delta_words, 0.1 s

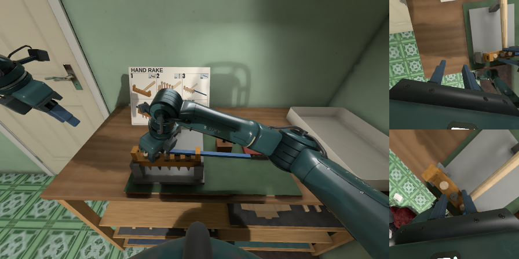R -122 355 314, -29 94 18, 52 0 85, 36. L -348 227 326, 13 94 31, 92 0 -39, 40. Base. Head 1 39. Camera 1302, 0 63 78, 100 0 0

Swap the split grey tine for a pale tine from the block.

R up 1 close 36 B500500500
